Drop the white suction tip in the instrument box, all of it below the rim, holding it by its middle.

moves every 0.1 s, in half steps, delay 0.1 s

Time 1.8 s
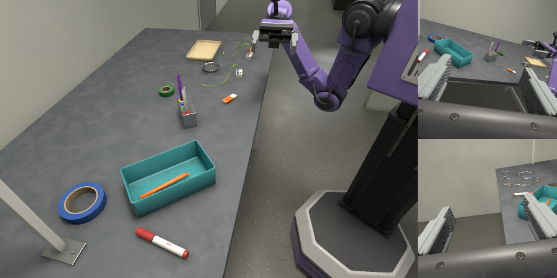C543 R538577416474507404403498526094e601635440 L594561315416507553552485584094e723564275

hold
R493502502503502499500
R480504501506508496497
R458510503513516490500
R437514503517524483493
R418520507523532479500
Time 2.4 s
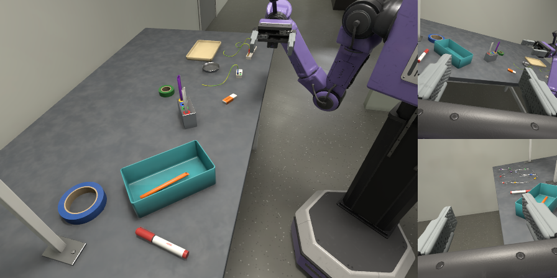C543 R536578416471510405404499529091e600635441 L594561315416507553552485584094e723564275

R407522509526536476492
R401524511529540475500
R399526512530540473491
R400526515532540474500
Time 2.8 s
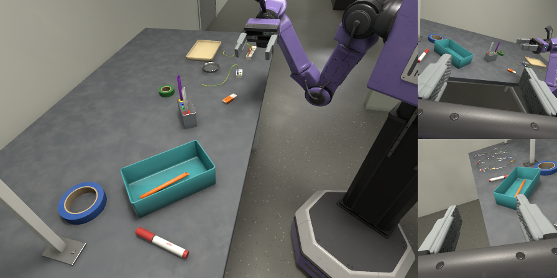C543 R522581417458527413411506545076e593633448 L594561315416507553552485584094e723564275

R402528516532540474491
R404530514532542474500
R409534514531542476493
R411538513531542476500
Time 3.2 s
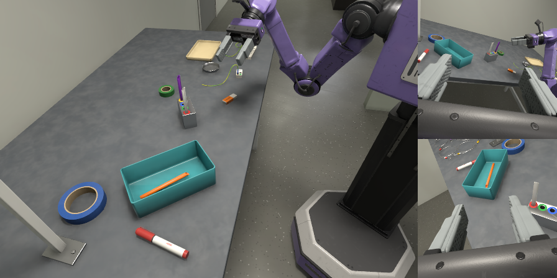C543 R506585419447548430424509564058e584628457 L594561315416507553552485584094e723564275

R416542512531542476497
R423546511529540475500
R430548509529538475500
R443544508526534478500
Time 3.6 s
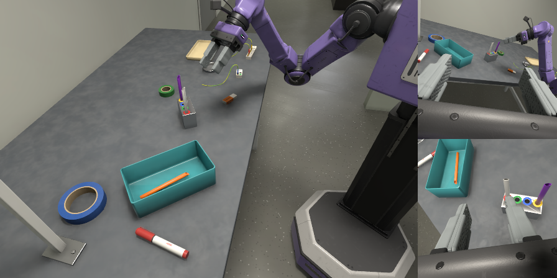C543 R492592421441566453441506581048e575621465 L594561315416507553552485584094e723564275

R457536505520526482500
R473524503513518490500
hold
hold
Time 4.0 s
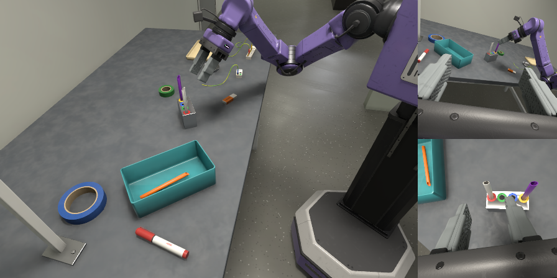C543 R485598421443576469454501589048e568614469 L594561315416507553552485584094e723564275

hold
R498502499500500500496
R493516495
R484532492502500501491
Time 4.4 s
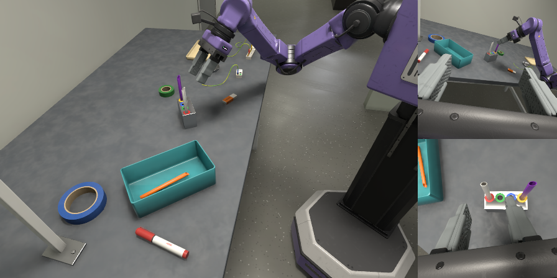C543 R484599421443577472457500590044e568613469 L594561315416507553552485584094e723564275

R473556485
R464572482502500501493
R461582479
R462580481500500500495
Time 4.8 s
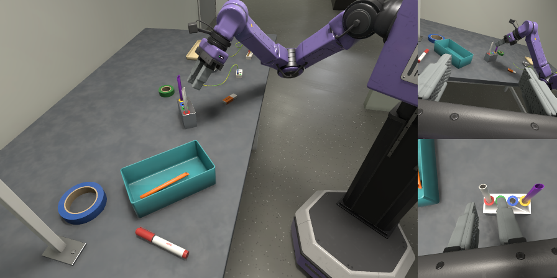C543 R480606420443578473457500590028e569616466 L594561315416507553552485584094e723564275

R467572485e513550421
R473562487500502500497e512550413
R479548488e511544416
R485538490500500500500e507526443
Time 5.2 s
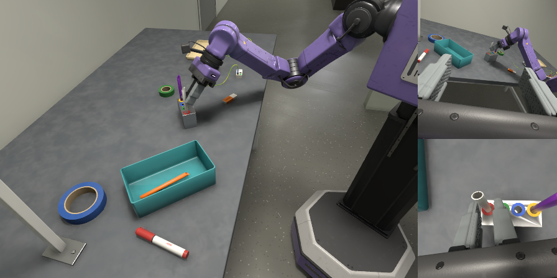C543 R475618417443578473457500590020e571623456 L594561315416507553552485584094e723564275

R490522494
hold
hold
R500500500500500500487
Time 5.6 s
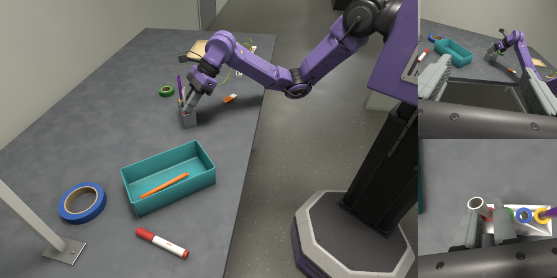C543 R473623416443578473457500590020e572626449 L594561315416507553552485584094e723564275

hold
hold
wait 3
R500480500
R500458500e480488503
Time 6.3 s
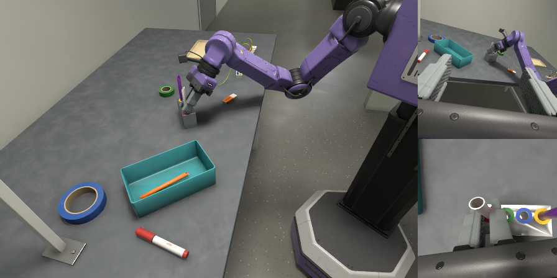C543 R472623416443578473457500590013e571626449 L594561315416507553552485584094e723564275

R500426500e462480498
R501408498500502500500e449476482
R500402496496506499500e444478457
R497410490493512497500e445482427
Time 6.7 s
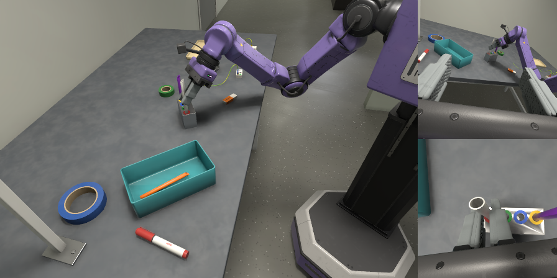C543 R472614416443578473457500590013e567624449 L594561315416507553552485584094e723564275

R495434479484524492500e455490395
R494456470476536489500e466492377
R491476456466550483500e479492365
R490488447459562480500e491488363
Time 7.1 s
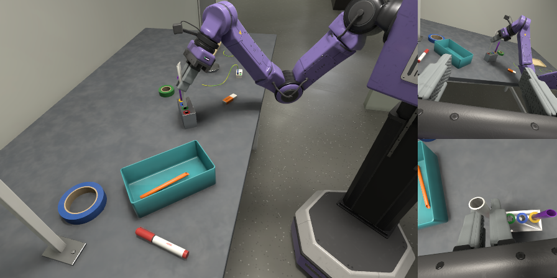C543 R472602413443578473467508594013e559622435 L594561315416507553552485584094e723564275

R489496440453570478500e499480364
R487500439451574477500e510470352
R487502439449576476500e520452336
R488506437449576476500e529436331
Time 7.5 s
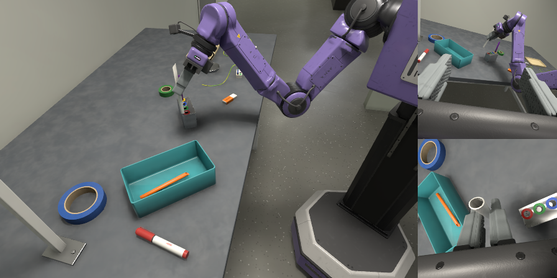C543 R470600405443578475504533594013e558619413 L594561315416507553552485584094e723564275

R490510436450576474500e531438360
R491514434452574475500
R490518436452576475500
R487520439449576476500
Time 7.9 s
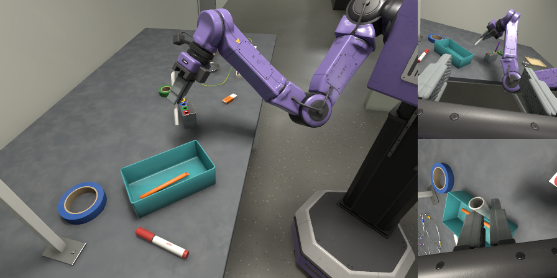C543 R468602394444579476546554571013e563610389 L594561315416507553552485584094e723564275

R487524439449576476500
R487524439449576476500e517476466
R488524437449576476500e515484478
R488526437449576476500e512486481
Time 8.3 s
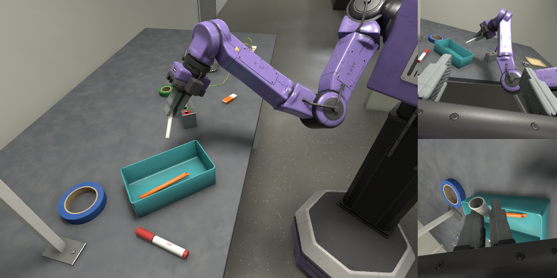C543 R466605385445580477575559529013e567604380 L594561315416507553552485584094e723564275

R488526437449576476500e513482477
R488526437447576475500e512478475
R488524437449576476500e511476476
R488522437448576478500e505486487
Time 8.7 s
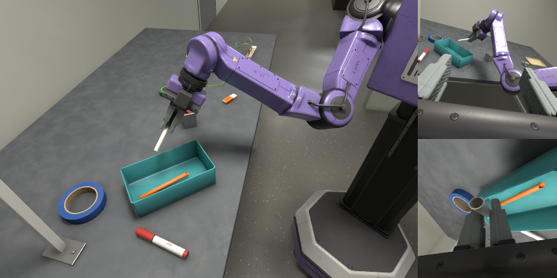C543 R464609374447582477584549478013e569601377 L594561315416507553552485584094e723564275

R490522438449576476500e502494494
R489522440449574476500e500494496
R490518447451570477500
R490514453454564480500e498490495
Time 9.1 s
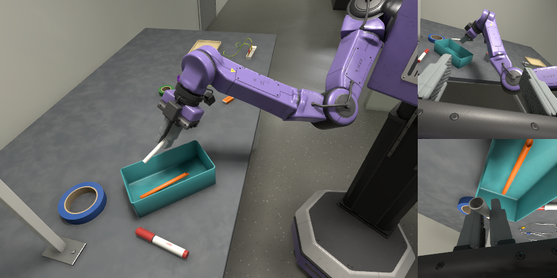C543 R463613364448582477571526434013e569599375 L594561315416507553552485584094e723564275

R494510466465550484500e497498501
R496508477476534491500e497508507
R498504489487518495500
hold
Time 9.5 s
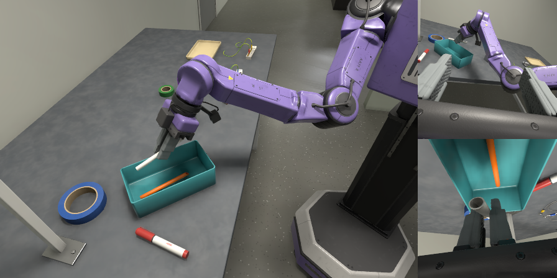C543 R461615358449582475548503412013e569598375 L594561315416507553552485584094e723564275

hold
hold
hold
R499516502
R499534502
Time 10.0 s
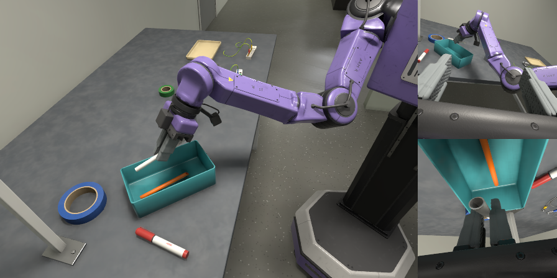C543 R461615357449582474545500411013e569599375 L594561315416507553552485584094e723564275

R502560501
R502574501e515528510
R503580499
R500574500500502500500
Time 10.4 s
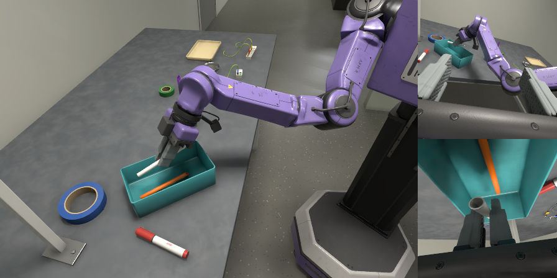C543 R461623357449582474545500411013e570601376 L594561315416507553552485584094e723564275

R500558500e508522512
R500542500e503520514
R502526501e501518513
hold
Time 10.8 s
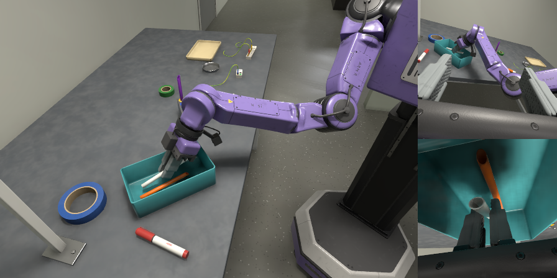C543 R461633357449582475545500410013e572605378 L594561315416507553552485584094e723564275

hold
hold
hold
R500498500500500500510
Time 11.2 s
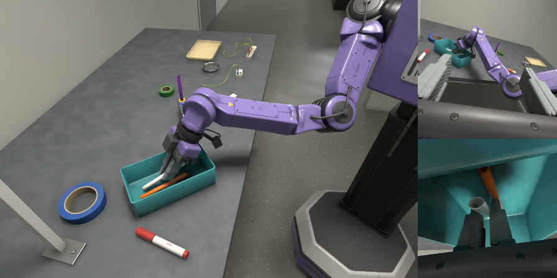C543 R462635357449582475545500410013e572606379 L594561315416507553552485584094e723564275

R500500500500500500509
hold
R500500500
R502490501
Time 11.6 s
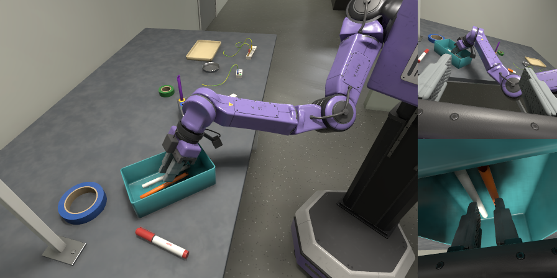C543 R461635357449582475544500410022e572606379 L594561315416507553552485584094e723564275

R503472503
R507442505
R509412505
R511390504500500500519e486472486
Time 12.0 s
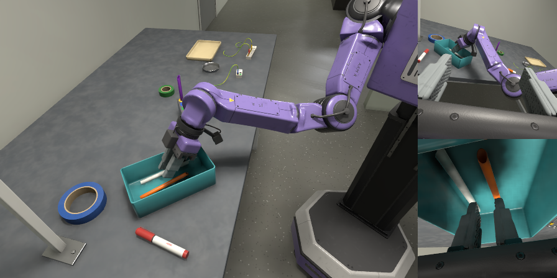C543 R462630358448582475544500410022e572605378 L594561315416507553552485584094e723564275

R513378505e481468488
R518376509500500500540e481466488
R525378514500500500535e484464485
R532394517498500499511e493470484
